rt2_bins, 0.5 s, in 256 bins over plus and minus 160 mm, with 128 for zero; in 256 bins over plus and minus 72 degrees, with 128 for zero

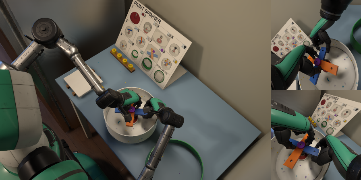R 490 -90 117, -33 33 -88, 70 71 1, 14, tips 15 26 124, 15 65 125, 7 45 63, -10 43 56, -22 42 50. L 446 -48 141, 1 2 -100, -100 0 -1, 36, tips 15 -21 124, 23 -72 125, 6 -72 125, -10 -40 66, -22 -39 59. Base. Camera 131 -439 1096, 35 40 -85, 77 -64 1

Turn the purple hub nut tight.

0 128 128 128 128 128 128 253 128 128 128 128 128 128 128 128 128 128 128 128 128 128 128 128 128 128 128 128 127 196 127 125 128 128 132 128 128 132 128 128 128 128 128 128 128 128 128 128
